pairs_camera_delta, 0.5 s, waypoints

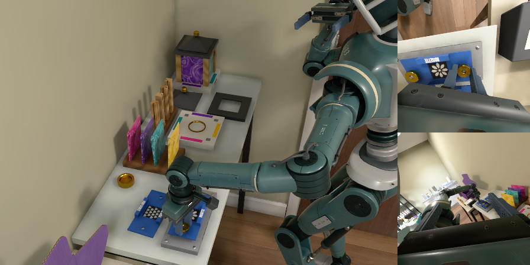R 340 -308 1216, -64 54 -55, -73 -21 65, 110. L -41 255 1147, 0 77 64, -61 51 -61, 29. Base. Camera 974, 0 -77 -63

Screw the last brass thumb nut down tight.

R: position x=+0 y=+0 z=+0 | L: position x=+0 y=+1 z=+1 rotation rx=+0.0 ry=+38.8 rz=+31.8 grip=-10 | base forward=+0 left=+0 turn_left=+0.0
